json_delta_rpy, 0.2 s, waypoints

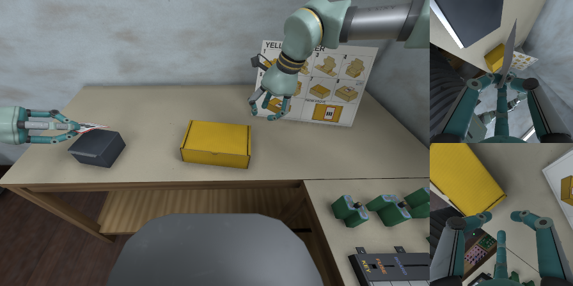R 543 -150 174, 13 15 -98, 23 -97 -12, 39, tips 0 -28 146, 24 13 146, -23 14 146. L 454 387 184, 40 -80 -46, 91 28 30, 0, tips 0 6 145, 6 -4 147, -6 -2 147. Base. Head 0 48. Camera 103 2 517, 67 0 -75, 0 -100 0

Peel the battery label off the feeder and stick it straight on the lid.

{"right": {"position": {"x": 0.2, "y": 0.0, "z": -0.1}, "grip": 0.28, "thumb": {"thumb_x": 0.0, "thumb_y": -0.1, "thumb_z": -0.1}, "index": {"index_x": 0.7, "index_y": 0.2, "index_z": 0.2}, "middle": {"middle_x": -0.5, "middle_y": 0.7, "middle_z": 0.2}}, "left": {"position": {"x": 39.6, "y": -67.9, "z": 8.3}, "rotation": {"roll": -0.1, "pitch": -0.1, "yaw": 0.5}, "grip": 0.06, "thumb": {"thumb_x": 0.0, "thumb_y": -12.3, "thumb_z": -7.2}, "index": {"index_x": -18.3, "index_y": 11.9, "index_z": -13.2}, "middle": {"middle_x": 20.1, "middle_y": 10.0, "middle_z": -14.1}}, "base": {"forward": 0.1, "left": 0.0, "turn_left": 0.0}, "head": {"pan": -0.1, "tilt": 0.0}}
